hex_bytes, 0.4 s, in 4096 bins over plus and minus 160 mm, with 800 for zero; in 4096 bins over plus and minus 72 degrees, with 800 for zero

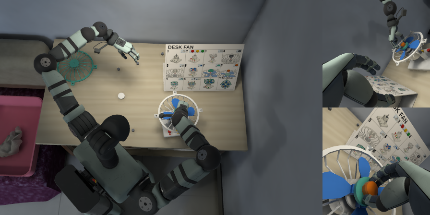R 165 1398 530, 0 100 2, 32 -2 95, 21, tips 11 21 104, 20 55 105, 5 55 105, -8 34 49. L -83 1267 753, 36 92 -15, -84 39 38, 53, tips 12 -6 104, 20 -72 105, 5 -72 105, -8 -34 55. Base. Camera 1580, 5 93 37, 100 -5 0

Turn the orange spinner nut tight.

8008008007EE7E2B23B8F7C16F384F81489682980087582780080080080180A7FD800800800580800800800800800800800800800800800800800800800
